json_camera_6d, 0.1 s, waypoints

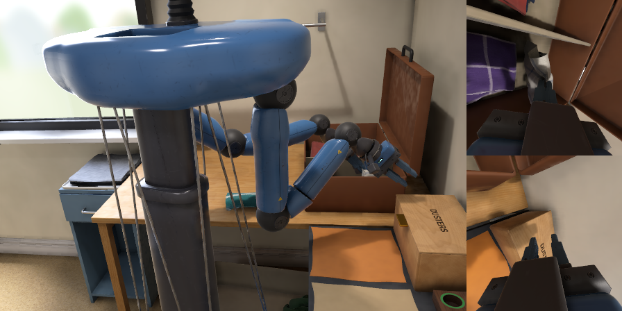R 518 65 1196, 82 56 10, 54 -73 -42, 29. L 460 44 1441, 72 68 16, 68 -63 -38, 3. Base. Camera 1516, -8 -92 -38
{"right": {"position": [0.518, 0.065, 1.196], "rotation": [0.161, -0.398, 0.903, 0.545, -0.727, -0.417], "gripper": 0.029}, "left": {"position": [0.460, 0.044, 1.441], "rotation": [0.157, -0.384, 0.910, 0.678, -0.628, -0.382], "gripper": 0.003}, "base": [0.000, 0.000, 0.000]}

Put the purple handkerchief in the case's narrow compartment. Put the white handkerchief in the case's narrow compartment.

{"right": {"position": [0.518, 0.064, 1.196], "rotation": [0.161, -0.397, 0.904, 0.545, -0.728, -0.417], "gripper": 0.029}, "left": {"position": [0.448, 0.044, 1.444], "rotation": [0.157, -0.386, 0.909, 0.687, -0.618, -0.381], "gripper": 0.000}, "base": [0.000, 0.000, 0.000]}
